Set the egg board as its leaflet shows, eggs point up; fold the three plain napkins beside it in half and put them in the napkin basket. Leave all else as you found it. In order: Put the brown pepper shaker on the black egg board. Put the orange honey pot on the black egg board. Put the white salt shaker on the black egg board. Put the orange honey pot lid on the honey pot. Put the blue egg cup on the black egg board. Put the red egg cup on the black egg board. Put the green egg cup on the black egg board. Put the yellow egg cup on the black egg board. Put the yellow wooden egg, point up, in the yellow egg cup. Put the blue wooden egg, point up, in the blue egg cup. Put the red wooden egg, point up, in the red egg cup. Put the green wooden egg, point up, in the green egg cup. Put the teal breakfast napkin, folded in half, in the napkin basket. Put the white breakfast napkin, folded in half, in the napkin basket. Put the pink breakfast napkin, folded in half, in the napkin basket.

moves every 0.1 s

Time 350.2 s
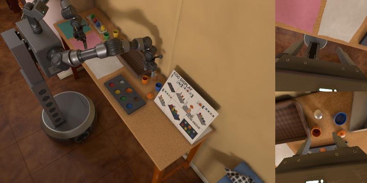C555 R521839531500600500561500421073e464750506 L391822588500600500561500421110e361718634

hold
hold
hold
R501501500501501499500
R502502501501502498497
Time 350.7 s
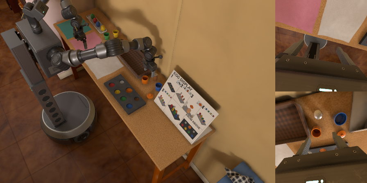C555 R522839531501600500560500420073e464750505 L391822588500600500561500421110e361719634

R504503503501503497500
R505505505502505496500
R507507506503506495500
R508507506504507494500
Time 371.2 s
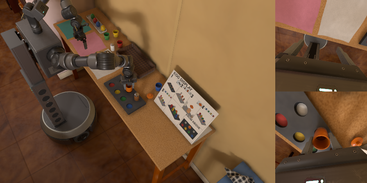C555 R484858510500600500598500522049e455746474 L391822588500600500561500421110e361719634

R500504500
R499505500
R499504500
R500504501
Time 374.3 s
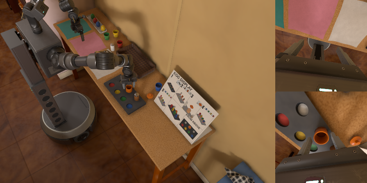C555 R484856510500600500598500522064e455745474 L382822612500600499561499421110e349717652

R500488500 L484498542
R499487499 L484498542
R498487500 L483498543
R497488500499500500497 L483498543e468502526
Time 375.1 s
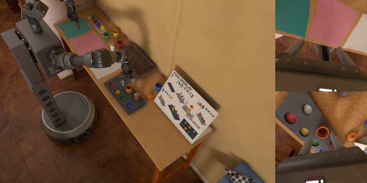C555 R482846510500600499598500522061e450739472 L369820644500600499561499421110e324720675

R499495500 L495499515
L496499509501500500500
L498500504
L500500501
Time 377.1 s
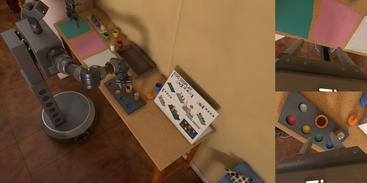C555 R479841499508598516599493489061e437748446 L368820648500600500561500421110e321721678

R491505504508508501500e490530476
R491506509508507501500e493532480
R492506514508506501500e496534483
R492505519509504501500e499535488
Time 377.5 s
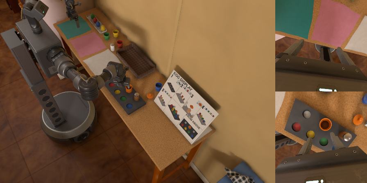C555 R475844503509596527598497479061e433761437 L368820648500600500561500421110e320721678

R492504523509503501500e502536493
R493503527508501500500e505534497
R494501530507500500500e509532501
R494499533507499500500e513531506
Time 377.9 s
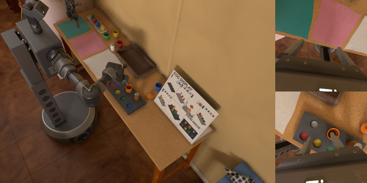C555 R472845515509592538597500477061e435776435 L368820648500600500561500421110e320721677

R495496534506498500500
R495495533506497499500
R495493531505497498500e515518512
R496491530504497498500e516514515 Le500499500
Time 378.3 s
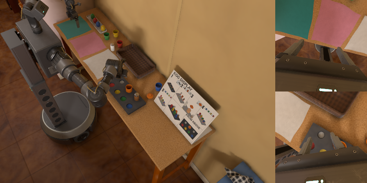C555 R470842529509588546598500481061e442786440 L368820648500600500561500421110e321721678

R497490528503496498500e516511516
R497490526503496497500e515509516
R497490521502497497500e513504514
R497491518502497497500e511503513
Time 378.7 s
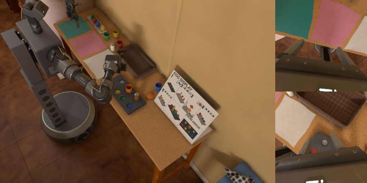C555 R469838539510586549599496486061e448790447 L368820648500600500561500421110e320721677

R498492515501497498500e509500510
R498494512501498498500e507501509
R499494508e505500506
R499497504500499499500
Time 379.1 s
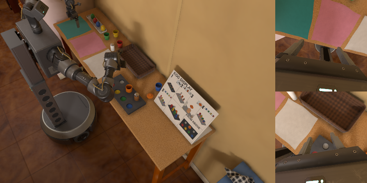C555 R468836544511586551599494488061e451790451 L368820648500600500561500421110e320721677

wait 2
R500500500
hold
R500500501
R499500504499500501500
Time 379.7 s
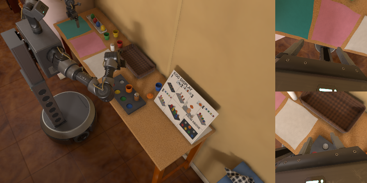C555 R468835544511586550599494489061e451790452 L368820648500600500561500421110e320721677

R497501509498500501500
R494503520496500501500e518500526
R491504529494501501500e526495541
R488504537492501502500e529488552
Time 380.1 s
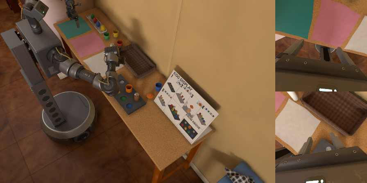C555 R466837551510588546599495489061e459790462 L368820648500600500561500421110e320721677

R486505542491501502500e529479560
R485505544490500502500e525472565
R485505543490500502500e518472567
R485504544491501503500e511470568
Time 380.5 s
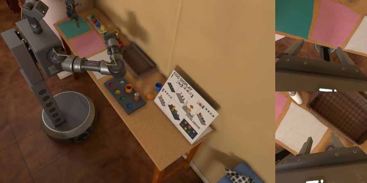C555 R459839572507595531599497489061e469780490 L368820648500600500561500421110e321720677

R485505543491501503497e505468564
R485504544491500502500e498465567
R485505544491500502500e492465566
R485505544491501503500e485466566
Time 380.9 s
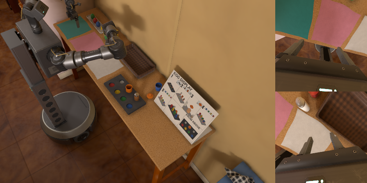C555 R453841591503598518599499488058e468766518 L368820648500600500561500421110e321721677

R485504543491501503500e479469566
R485504543491501502500e475475565
R486504543491500502500e472484563
R489508543493500502500e472497558
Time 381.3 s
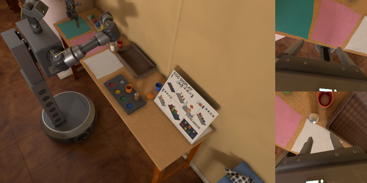C555 R447843609500600504599500487058e458755546 L368820648500600500561500421110e321720677

R493513542495500501500
R497520534
R499526523
R501530512500500500500
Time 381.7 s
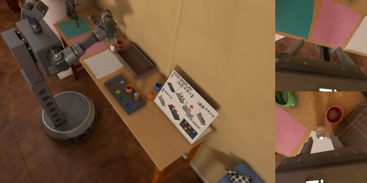C555 R445853623499600500599501487058e449761564 L368820648500600500561500421110e320721677

R501530504
R500525500
R499520499
R499513500
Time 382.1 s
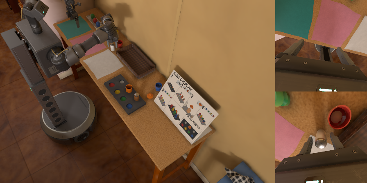C555 R445863623499600500599501487058e449769567 L368820648500600500561500421110e320721677

R500508500
R500504500
hold
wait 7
R500500500500500500496
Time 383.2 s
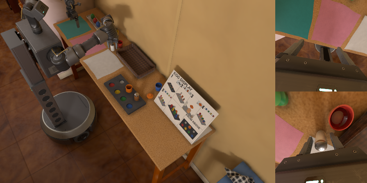C555 R445865623499600500599501487058e450771567 L368820648500600500561500421110e320721677

hold
R500500500500500500496
R500500500500500500496
hold
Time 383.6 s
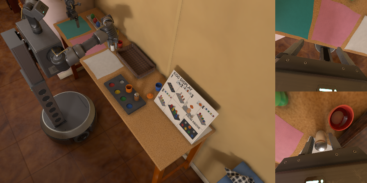C555 R445865623499600500599501487050e450771567 L368820648500600500561500421110e320721677

R500500499500500500496
hold
R500499500500500500496
hold
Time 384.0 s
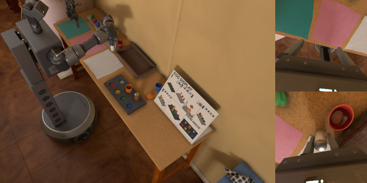C555 R445865623499600500599501487042e450771567 L368820648500600500561500421110e320721677

R500500500500500500496
hold
R500500500500500500496
hold
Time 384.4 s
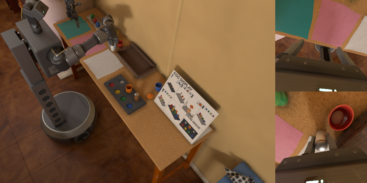C555 R445865623499600500599501487036e450771567 L368820648500600500561500421110e320721677

R500500500500500500496
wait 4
R499495500
R499488500
R500477499
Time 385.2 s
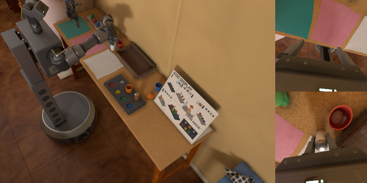C555 R445862623499600500599501487035e450769566 L368820648500600500561500421110e320721677

R500468497
R502466491500500499500
R504471482
R507483469
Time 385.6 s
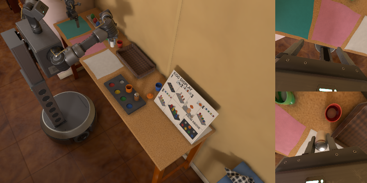C555 R446849619501600500599500487035e451760561 L368820648500600500561500421110e320721677

R510494459
R512499454
R512501453e520498456
R511501454e517496455
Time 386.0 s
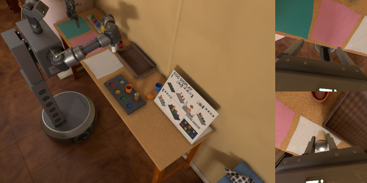C555 R451848601500600500599500487035e460759544 L368820648500600500561500421110e320721677

R511501454e514497455
R512500453e512499454
R512500453500500500500e510500454
R512501452e508501452
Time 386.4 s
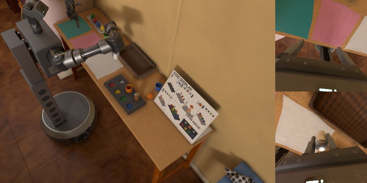C555 R456848581500600501599500487035e466758524 L368820648500600500561500421110e320721677

R512501453e505502453
R512500454e502502453
R511500454e500503453
R511501454e498504453
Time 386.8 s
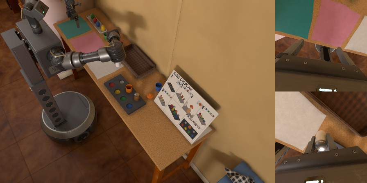C555 R461849563500600501599500487035e467759503 L368820648500600500561500421110e320721677

R512500454
R511501455
R510501459
R508504465
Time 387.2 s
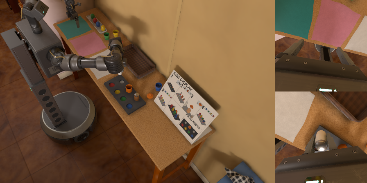C555 R466849544500600501599500487035e465763483 L368820648500600500561500421110e321721677

R506508472
R505511480
R503511486
R502508490
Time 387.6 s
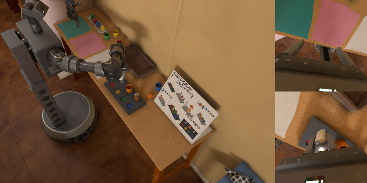C555 R468854532500600501599500487035e463767474 L368820648500600500561500421110e321721677

R501505494
hold
hold
R500499500
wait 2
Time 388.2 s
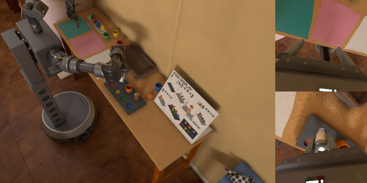C555 R469855530500600501599500487035e462768473 L368820648500600500561500421110e321721677

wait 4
R500501500
R501502501
R502503501
R501504501
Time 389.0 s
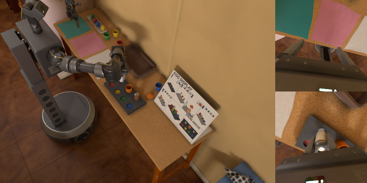C555 R469856531500600501599500487035e462768473 L368820648500600500561500421110e321721677

R500505500
R500505500e500498501
R500505500
R500505500
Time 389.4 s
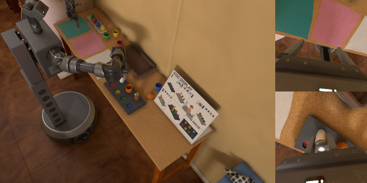C555 R469858531500600501599500487035e463768474 L368820648500600500561500421110e320721677

R500505500
R500505500
R500505500
R500505500
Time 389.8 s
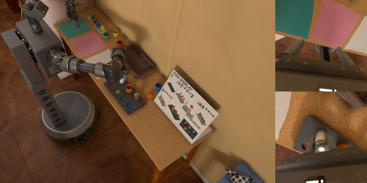C555 R469860531500600501599500487035e463770474 L368820648500600500561500421110e320721677

R500505500
R499505500
R500500500
hold
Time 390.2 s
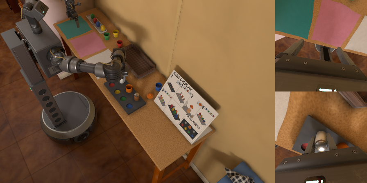C555 R469862531500600500599500487035e463770475 L368820648500600500561500421110e320721677

R500500500
hold
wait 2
R500500500500500500519
hold
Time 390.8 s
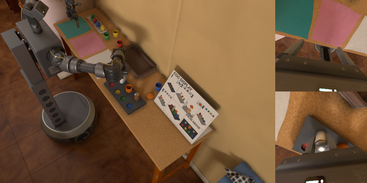C555 R469862531500600501599500487035e463770475 L368820648500600500561500421110e320721677

hold
hold
hold
hold
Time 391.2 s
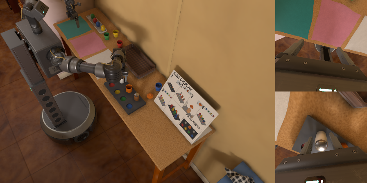C555 R469862531500600500599500487054e463770475 L368820648500600500561500421110e320721677

R499495500
R499488500
R500478500
R501470500
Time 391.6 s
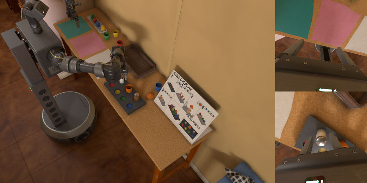C555 R469855531500600501599500487054e462768474 L368820648500600500561500421110e320721677

R505467497500499500500e493478496
R511469493500497500497e492478496
R522480487500492500500e493488492
R532493481499487500500
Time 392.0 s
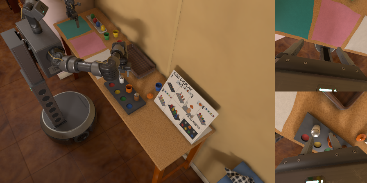C555 R476844527500600501600500495051e459761471 L368820648500600500561500421110e320721677

R538500477499485500500
R540502476500485500495
R540502476500486500500
R539502476499486499500
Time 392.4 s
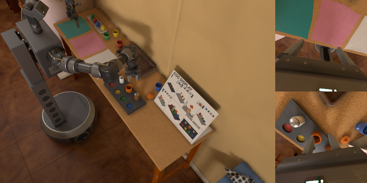C555 R493845517499600501599501517046e459763469 L368820648500600500561500421110e320721677

R540502476499485499500e503498507
R541502476500485499496e505497512
R541502477500485499500
R540503476499485499500
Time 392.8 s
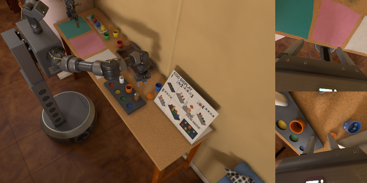C555 R510846507499600501592501539042e461762473 L368820648500600500561500421110e320721677

R538505478499485499500
R534509480499486499500
R524519486500490499500
R514528492500496499497
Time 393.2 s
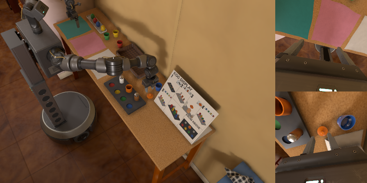C555 R523852499499600500584500554042e465765482 L368820648500600500561500421110e320721677

R506531496e505523502
R502529498e504524500
R500524499
R500519500
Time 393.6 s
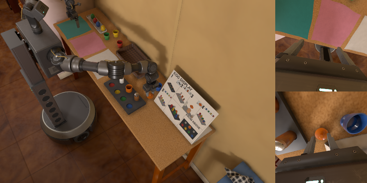C555 R524863499500600500584500554039e467774483 L368820648500600500561500421110e320721677

R500513500
R500507500
R500503500
hold
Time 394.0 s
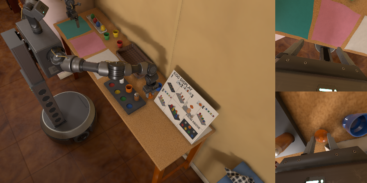C555 R524866499500600500584500553039e467777483 L368820648500600500561500421110e320721677

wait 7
R500500500500500500497
hold
R500500500500500500497
hold
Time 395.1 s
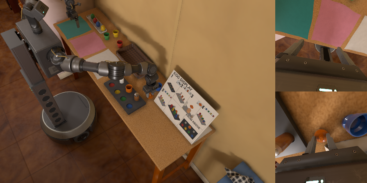C555 R524866499500600500585500553034e467777483 L368820648500600500561500421110e320721677

R500499500500500500497
hold
R500500500500500500497
hold
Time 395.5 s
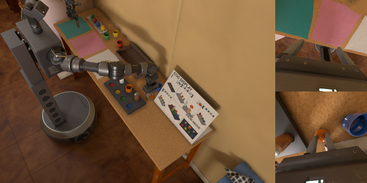C555 R524866499500600500585500553028e467777484 L368820648500600500561500421110e320721677

R499500500500500500497
hold
R500499500500500500497
hold
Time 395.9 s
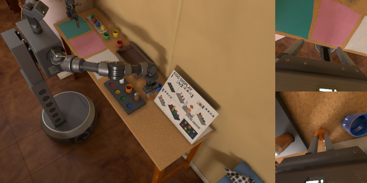C555 R524866499500600500585500553022e467777483 L368820648500600500561500421110e320721677

R500500500500500500497
hold
R500500500500500500497
hold
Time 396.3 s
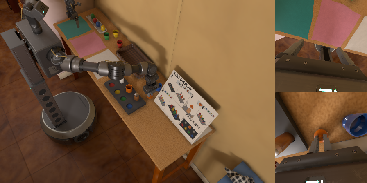C555 R524866499500600500585500553016e467777484 L368820648500600500561500421110e320721677

R500500500500500500497
hold
R499500500500500500497
hold
R500500500500500500497
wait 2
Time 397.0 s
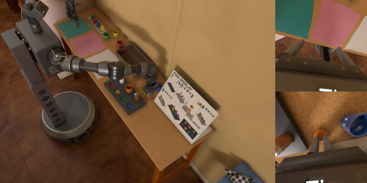C555 R524866499500600500585500553015e467777483 L368820648500600500561500421110e320721677

R500495500
R500490501
R499480501
R498471501
